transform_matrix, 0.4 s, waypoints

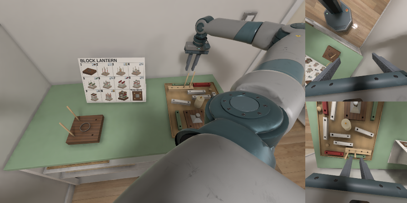R 413 -721 988, 6 1 -100, 71 70 5, 28. L 562 289 1241, 0 0 -100, 0 100 0, 128. Base. Head -46 50. Camera 107 -57 1486, 44 -46 -77, -72 -70 0
right matrix: -0.701 0.711 0.061 0.413 0.713 0.701 0.008 -0.721 -0.037 0.049 -0.998 0.988; gripper: 0.028
left matrix: -1.000 0.000 -0.002 0.562 0.000 1.000 0.001 0.289 0.002 0.001 -1.000 1.241; gripper: 0.128
base: 0.000 0.000 0.000
head: -0.802 0.879

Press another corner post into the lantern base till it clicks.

right matrix: -0.700 0.711 0.060 0.412 0.713 0.701 0.003 -0.723 -0.040 0.045 -0.998 0.988
left matrix: -1.000 0.000 -0.001 0.562 0.000 1.000 0.000 0.289 0.001 0.000 -1.000 1.241
base: 0.000 0.000 0.001
head: -0.801 0.879
